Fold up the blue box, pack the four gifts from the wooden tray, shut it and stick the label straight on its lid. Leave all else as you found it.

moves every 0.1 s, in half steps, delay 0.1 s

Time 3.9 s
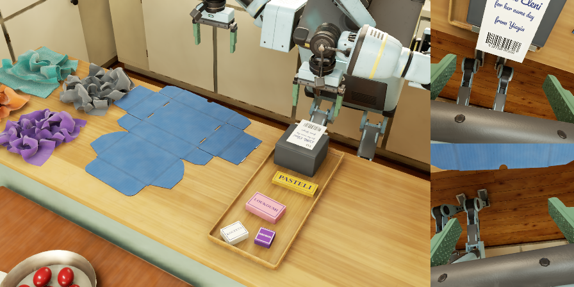C541 R497699592500600499410501544110e493660668 L567716533500600500410500544110e640673509

hold
R500494500e486512496 L500494500e492520493
R500480500e468520491 L500480500e480544486
R500470500e468510488 L500470500e473550486
R500470500e478496490 L500470500e471542494
R500480500e484496491 L500482500e473544498
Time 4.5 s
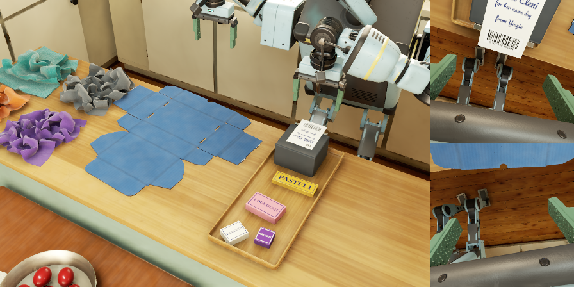C541 R497694592500600499410501544110e488662666 L567711533500600500411499545110e637680507

Re490504494 Le478540501
hold
hold
hold
hold
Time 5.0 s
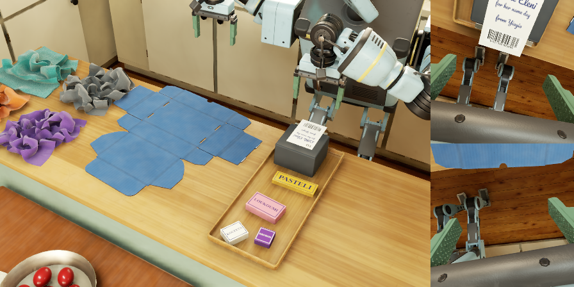C541 R496693592500600499410501544110e486662665 L567709533500600500411499545110e632688507

hold
B501497499
B502492497
B503488495
B504484494
B504480493
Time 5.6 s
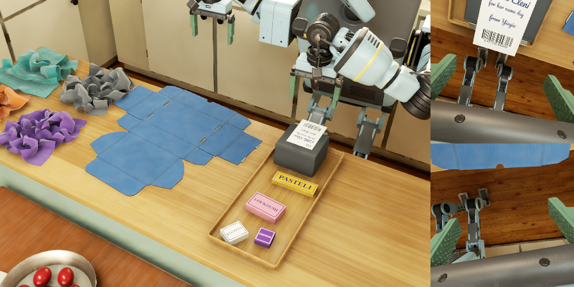C541 R494693593500600499411500545110e483662666 L563709534500600500411499545110e629688507

B505476492
B506473490
B507471489
B508468489
B508466488
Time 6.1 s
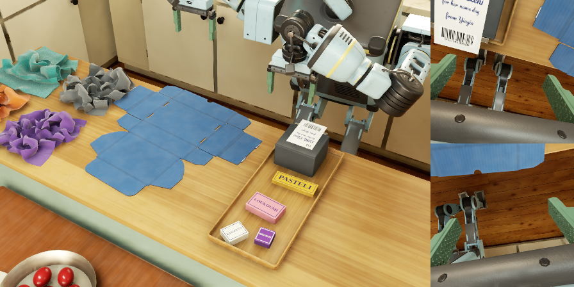C541 R479693601500600499412501548110e472662674 L547709539500600500412499548110e611688510

B508464487
B508463486
R500500500 L500500500 B508463486
B509462486
B509462486
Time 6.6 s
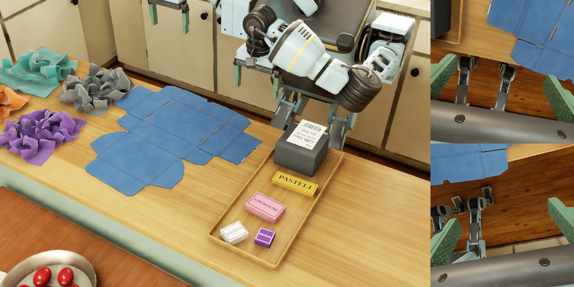C541 R458693613500600499415501552110e455662687 L523709548500600500415500553110e586688516

B508463487
B508464487
B508466488
B508468488
B507470489
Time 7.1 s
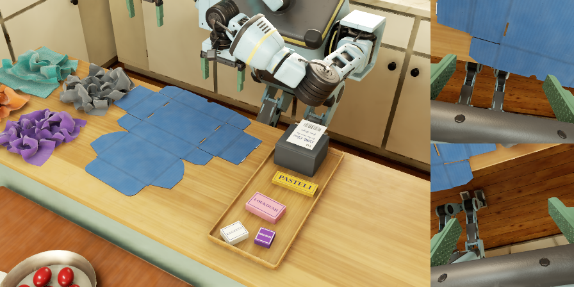C541 R438693626500600499418501557110e438662700 L499709558500600500418500557110e561688523

B506473490
B505476491
B505479492
B504483494
B503487496
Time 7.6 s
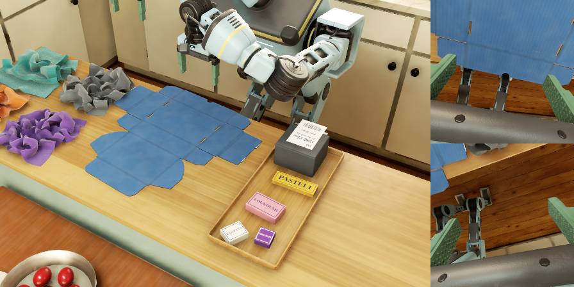C541 R424693636500600499420501560110e426662710 L483709566500600500420500560110e543688528

B502491497
hold
hold
hold
hold
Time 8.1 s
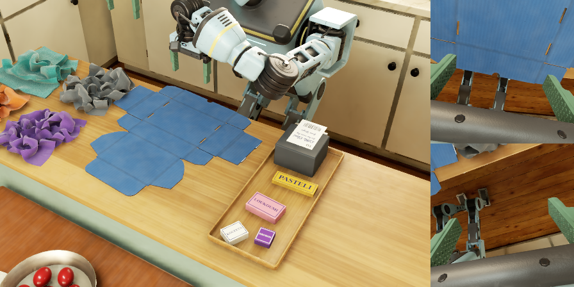C541 R420693639500600499420501560110e423662713 L478709568500600500421500561110e538688530

hold
hold
hold
hold
hold
R501502498498500499500
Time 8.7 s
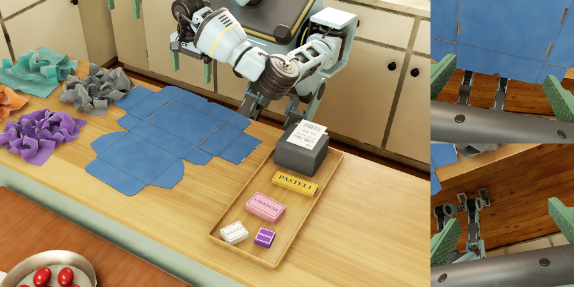C541 R420693639500600499420501560110e423662713 L478709568500600500421499561110e538688530

R505502496496502495500
R508504491492504490500e499508506
R510504487487506487500e501510510
R515504483484508484500e500514512
R518504481482510480500e497518512
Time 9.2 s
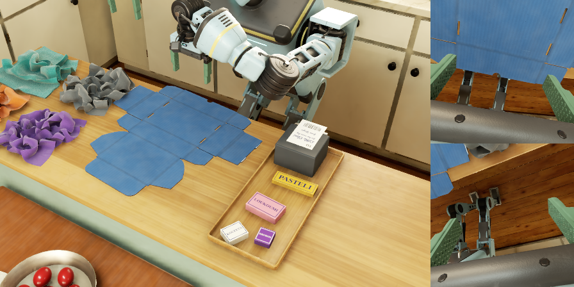C541 R422694637507599491423511563110e423664714 L478709568500600500421499561110e538688530

R521502475479512476500e496522514
R524500470476514470500e496526514
R525494466474516466500e495532516
R525486461471520462500e494536515
R527480458469522458500e494538515
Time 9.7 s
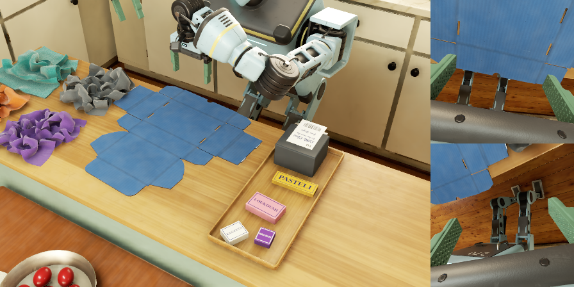C541 R428693629531589468439545566110e422670718 L478709568500600500420499561110e538688530

R525470457467522453500e494542515
R520460454469522447500e491546511
R515452451469524442500e488548505
R509442450469524438500e486554504
R501434452471524432500e485556498
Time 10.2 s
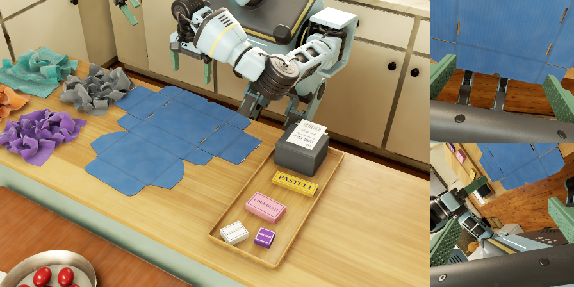C541 R434682616556553436485582555110e420681721 L478709568500600500420499561110e538688530

R488428453472524425500e485554494
R476426454477524421500e484552488
R463428453481522417500e481554482
R451434453485518412500e479556473
R442444449490516411500
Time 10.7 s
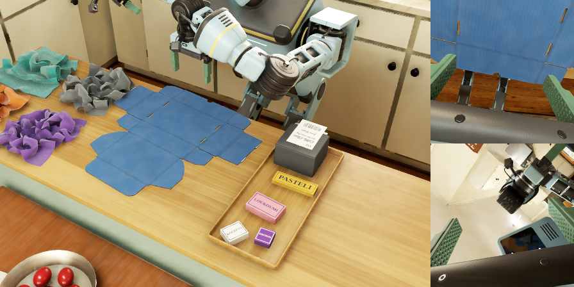C541 R429665605559499419550579535110e416696718 L478709568500600500420499561110e538688530

R433458444497512407500e477546461
R430474438502510406500e480526463
R432492430510508404500e480526456
R441516419516502405500e478530443
R452536409522500408500e478522438
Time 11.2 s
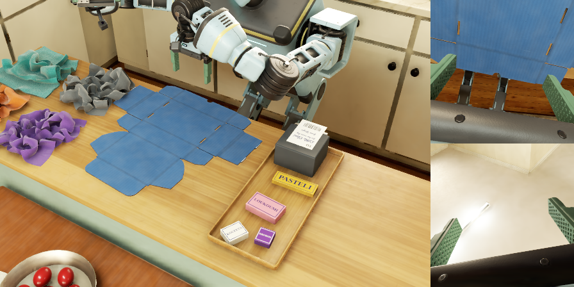C541 R410656587525457413596501527110e410708707 L478709568500600500420500561110e538688530

R467556402529498411500
R489574401538496416500
R509590401544496421500
R530602406550496427500e486498429
R545612413556496433500e488492426
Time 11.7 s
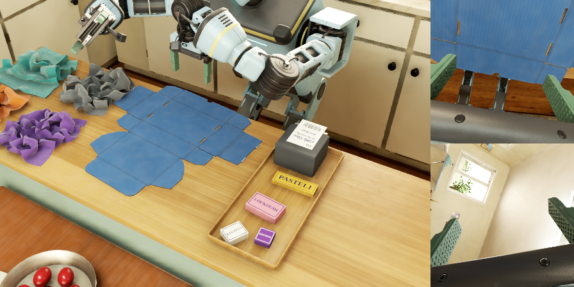C541 R407675560500480402564424515110e404710689 L478709568500600500420500561110e538688530

R552614428558498441500e492480428
R552610447560502449500e494470436
R547604463563506456500e497462433
R534592478565512461500e500458437
R518576492560518468500e503456444
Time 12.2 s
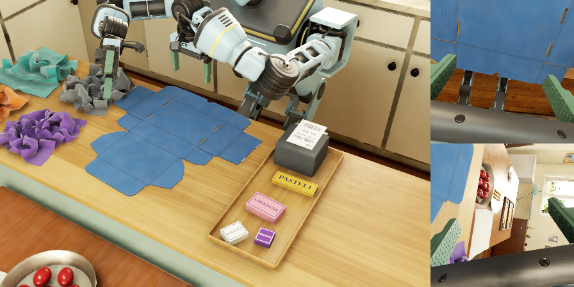C541 R420704544501536407518408465110e402705670 L478709568500600500421500561110e538688530

R505560503557522473500e506450450
R495542513555524477500e510444452
R488526521551526481500e510450455
R485512526549528485500e515450458
R484498530545528487500e517446464
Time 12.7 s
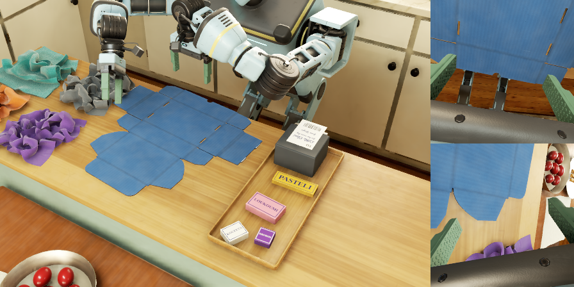C541 R420717547497577437486437424110e404692656 L478709568500600500421500561110e538688530

R485488533541528489500e517450471
R486486536538528490500e519452472
R489484538536526494500e520454474
R491482539533524496500e519460476
R494484538532522498500e518464481
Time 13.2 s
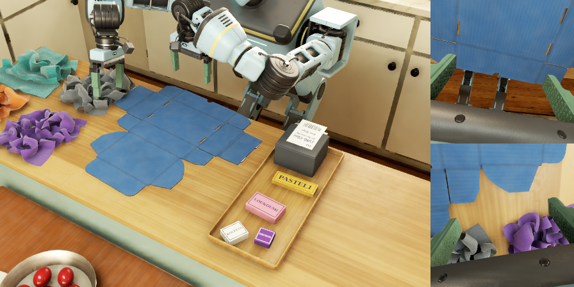C541 R417714556493595470461470413110e409678648 L478709568500600500420500561110e538688530

R494486538531520499500e519464483
R495488536528518500500e517470487
R496490535524516503500e514476488
R496492530521514503500e513480489
R496492526519510504500e512482491
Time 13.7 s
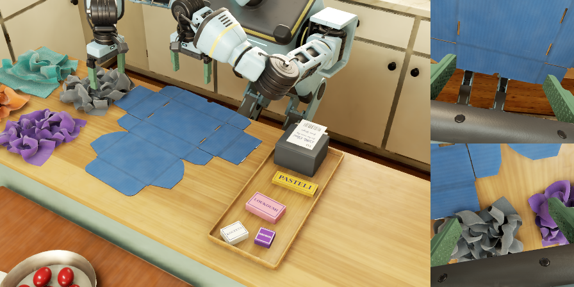C541 R415710566490599497445492417110e413670644 L478709568500600500421500561110e538688530

R498494520515508502500e510486492
R498494515511508502500
R498498511
R500500504502502501500
hold
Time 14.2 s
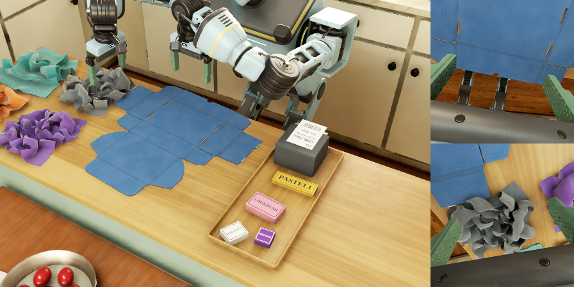C541 R415709570489599508440499420110e416667642 L478709568500600500421499561110e538688530

hold
R500526500500500500460 L508508475501516498460e522490487
R501552498501500498460 L516516449499532497460e542478476
R501564498503500499460 L520518438500536496460e550476474
R504560498500498500460 L521518440502538497460e551476477
R503564499500500500460 L521520440502538497460e546478481
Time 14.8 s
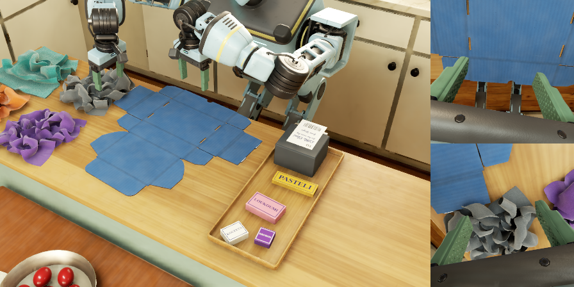C541 R415718570489599509440500420073e414670642 L481712559502600500433501574074e545684526

R501560498500500500460 L518518441500538496460e543474486
R503562499500500500460 L519518439500536496460e538472490
R503562499500500500470 L519518439499538497469e538478490
R503560499 L519518439499538497500e532496489
R504558498 L519518439500538496500e528506488
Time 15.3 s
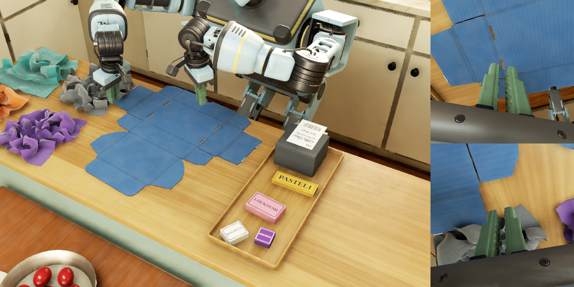C541 R416735570489599509440500420001e412677642 L486717543505600500463502593002e557678522

R501546498 L518520441500536496500e526498492
R500534500 L518520441500536496500e523500493
R501526503 L521518440500538496500e521506492
R502524501 L521518440500538496500
R500516500 L518518441499536497500
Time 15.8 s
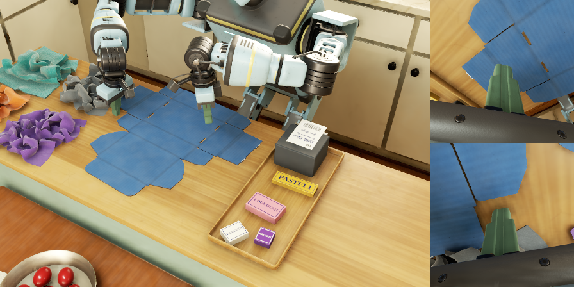C541 R416746570489599509440501420000e411683641 L491722528508600498494502600000e563679520

L517522443499538497500
L513530450500538496500
L510538459500538496500
L504548474500538496500
L501554487500536496500
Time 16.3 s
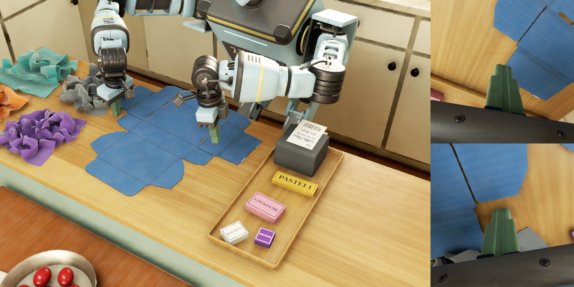C541 R416747570489599508440500420000e410683641 L496730513510599495533502594000e567684517

L499562495500536496500e500524496
L497562498499534497500e502522497
L496550500501522498500
L497534501
L498526499
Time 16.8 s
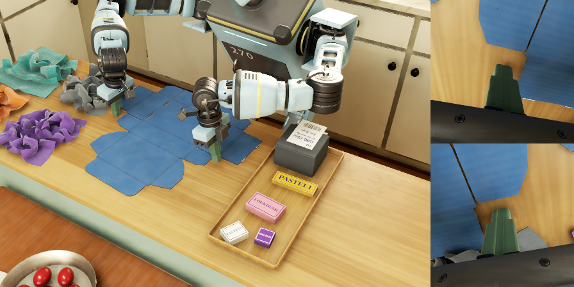C541 R416747570489599508440500420000e410683641 L496744511511599492559500581000e567691516

L499526497
L498518499
L498518499500500500500
hold
hold
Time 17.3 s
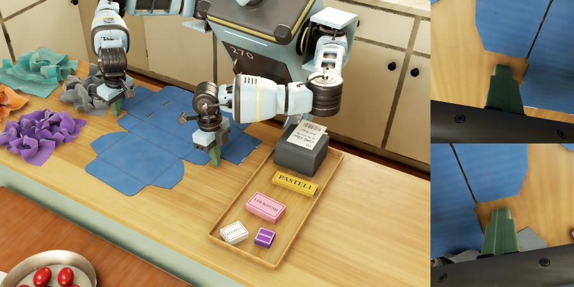C541 R416747570489599508440500420000e410683641 L496747511511599491560500580000e567693516

R506512494 L492514502
R512510491 L485512505
R517508487 L481508509
R518506485 L477506512
R519506483e509492484 L476506514
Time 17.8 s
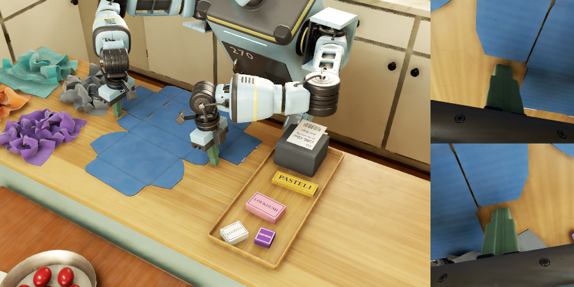C541 R418747569488599509440500420000e411683639 L494747512512599491560500580000e565693516

R521504484e508494486 L478506513
R517500487 L485500510
R516494489 L485496510
R517484487496498495500 L484484511504502505500
R519474488495498492500 L484472516505502508500
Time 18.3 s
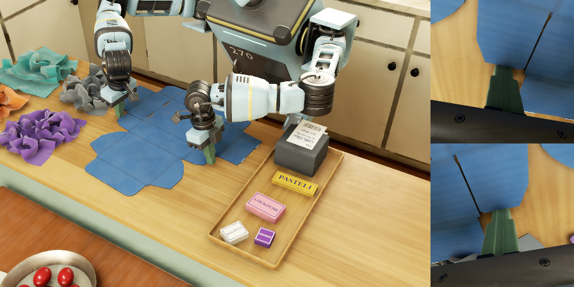C541 R419746567487599510439501421000e412682637 L492747512513599491560500580000e562692517

R520472486493498491500 L481470517506502510500
R521478484493498491500 L480478518
R520488486 L482490515
hold
hold
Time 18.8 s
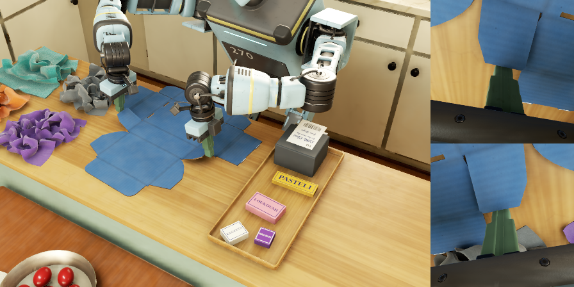C541 R420741567490599508439500421000e413680638 L491741513511599492560500580000e563690517

hold
R525490482491498488500 L477490519509500512500e500496500
R538476471487498483500 L464478530515500518500e502492501
R558480457484498479500 L444480544516502521500
R562496453486500480500 L435494548517502519500
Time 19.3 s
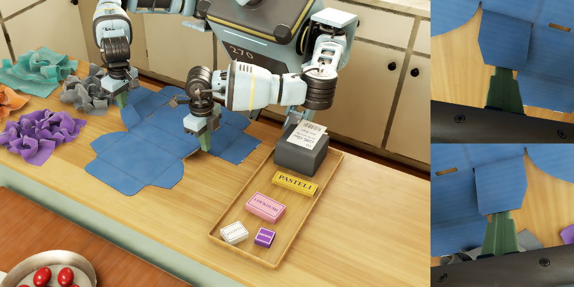C541 R425736563496600503440500420000e413679638 L487737517503600497560500580000e563688518

R557506455489500484500e510510476 L437504544511500516500
R549508459491500488500e512506475 L449510540507500511500
R542522469493500491500 L460522532505500508500
R533534475496500495500 L467534525504500505500
R524538484 L476540516
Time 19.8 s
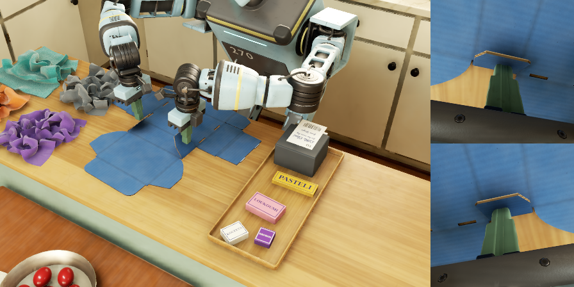C541 R438739554507600495440501420000e415682631 L474739527493600505560500580000e555692520

R513538489 L485540510
R506524497 L495526504
R499504502 L503502499
R500500500 L500504500500500500510
L500502500500500500505
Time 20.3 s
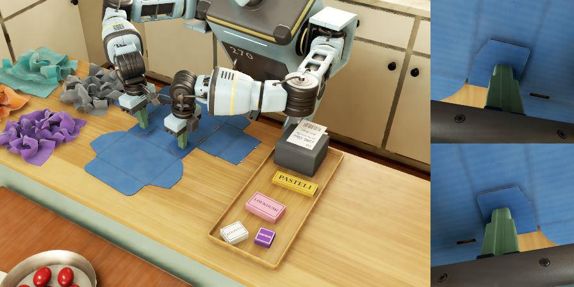C541 R441745551508599494440500420000e416685629 L470746529492599506560500580000e552696521

hold
hold
hold
R475468518501500503500 L523468481499500497500
R448440537502500504500 L550440462498500496500
R430446552505500508500 L569446450495500492500
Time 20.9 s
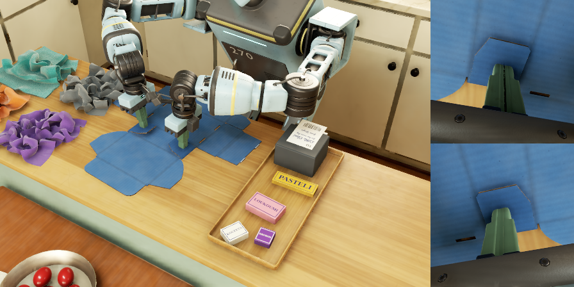C541 R439743552508600495440500420000e416684630 L472743528493600506560500580000e554695520

R428472562508500510500e479480551 L580472447493500489500
R449494574508500510500e478482561 L586492472493500489500
R485504584507500509500 L585502509493500491500
R521508591507500509500 L580508545495500492500e561494487
R544506591506500506500 L573506566495500492500e550492494
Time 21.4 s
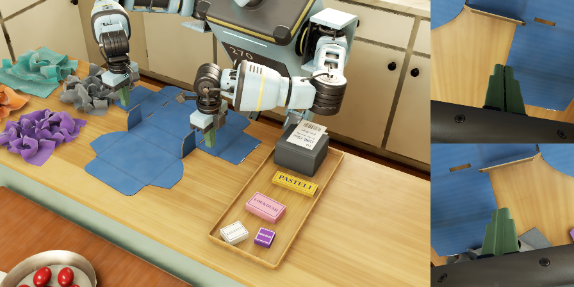C541 R425736571500600500440500420000e409679647 L494736520500600500561500580000e571691515

R554508590506500506500 L571510577495500492500e541496497
R555510588506500506500 L570510578495500492500e536494498
R554510590508500507500 L571510577495500492500e531492499
R552512589508500507500 L569510576495500492500
R548524577506500506500 L560524568497500494500
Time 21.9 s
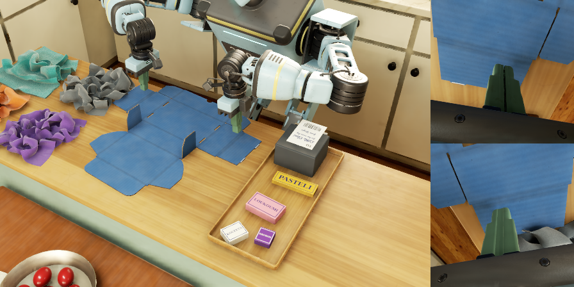C541 R437738593494600504440499420000e406678661 L512738537506600495561501580000e582689514

R538538562506500506500 L549538554497500494500
R521544536e497508501 L528544531499498495500
R507540511e500508493 L510540511
R502522501e499508495 L499524502501500498500
hold
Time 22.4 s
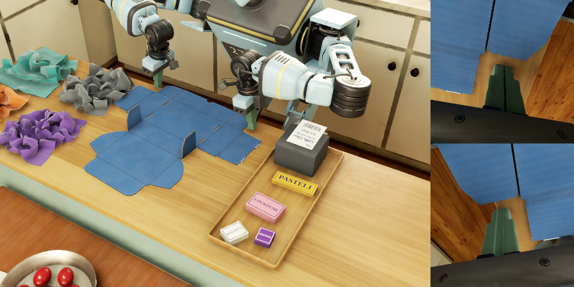C541 R446746609488599508440499420000e405680664 L525747550511599491560500580000e584692514

R500508500
hold
R503508499 L497508501
R508506495 L490506506
R514506488 L483504513
R519504483501500498500 L476504516
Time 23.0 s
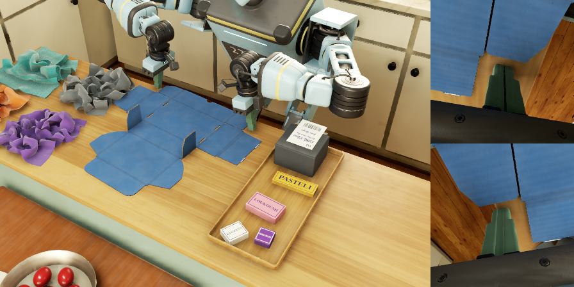C541 R446747609488599508440499420000e405680663 L524748551512599491560500580000e583692514

R519504483 L477504515
R514500488 L483500509
R514494488 L483494509
R515484486494500494500 L482484510505502508500
R516474484492500490500 L481474512506502510500
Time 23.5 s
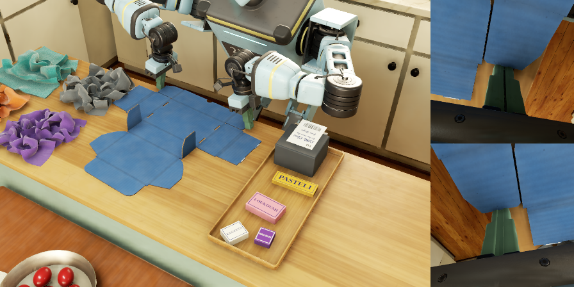C541 R448747607486598511439500421000e406679659 L522747552514598490560499580000e579692514

R519472483 L479472516507500511500
R519478483492498490500 L477478515
R518488485 L480488514507502509500
hold
hold
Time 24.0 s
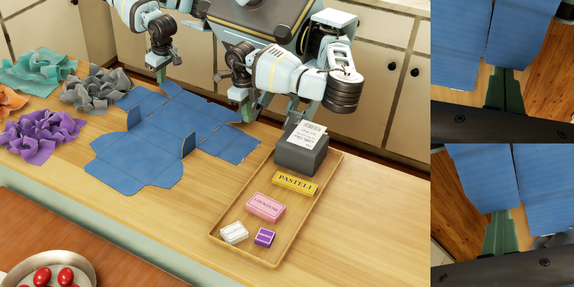C541 R450741606489599508439500421000e406677660 L521741553512599491560500580000e579689515

hold
R521492480491500488500 L476490516509500512500
R535478472486500480500 L463478527515500518500e499492502
R554482455483500478500e504494486 L444482539517500522500
R560494449484500479500e508496467 L434496545516500521500
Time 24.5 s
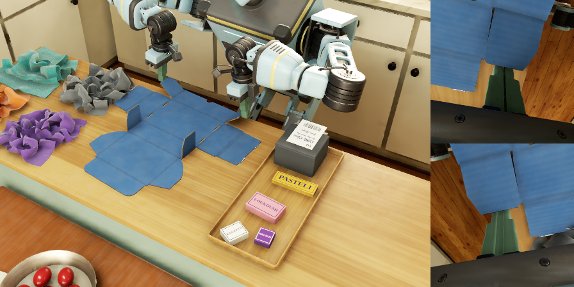C541 R453737604495600504439500421000e407676661 L518737555506600496560500580000e579687515

R555500454489500484500e508496463 L438502542511500516500
R548508461493500489500 L449510540509500512500
R542522469493500491500 L459522534507500509500
R533534475 L468532523503500506500
R521538484 L476538516
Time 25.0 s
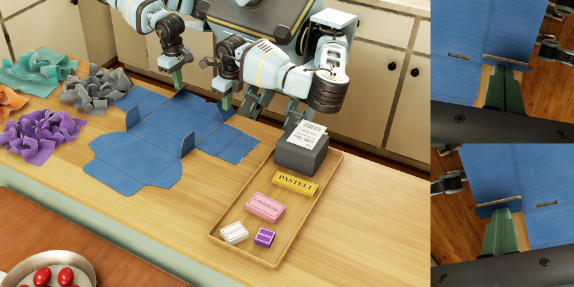C541 R467739593507600495439500421000e409676651 L504739566493600506560499580000e569690516

R513536489 L487536511
R506522494 L495524504
R497502501 L501502498
R479472516 L522470483
R457444530501500503500 L545442466498500496500
